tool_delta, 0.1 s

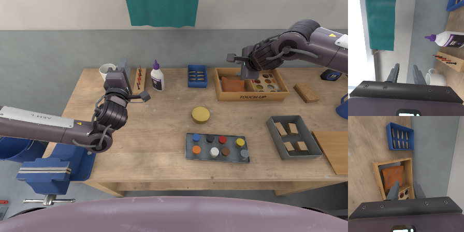R 271 432 527, 0 75 66, 0 -66 75, 36. L -169 360 450, 1 0 100, 0 100 0, 36. Base. Head 0 56. Camera 608, 0 83 55, 100 0 0

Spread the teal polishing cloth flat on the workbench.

R517508487481500500500 L502497507508499500500 B500500500
